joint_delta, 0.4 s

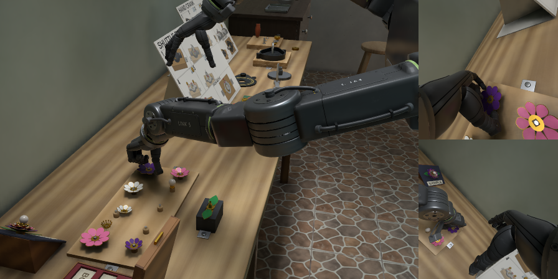R joints 119 27 -111 100 77 -67 78, 566 -57 270, 0 0 -100, 100 0 0, 81, tips 13 -10 103, 18 89 104, 3 90 105, -11 90 102, -24 88 86. L joints 73 13 -92 53 80 -39 0, 658 15 21, 0 1 -100, -75 66 1, 33, tips 13 -8 92, 13 -70 93, 5 -36 62, -9 -34 56, -18 -32 50. Torso joints 707. Base. Camera 375 938 582, 13 -88 -45, -99 -15 1

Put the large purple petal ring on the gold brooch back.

R500500500499500500499500 L496496501492501503495495t500496498i500504498m500500499r500500499l500500500 B500500500
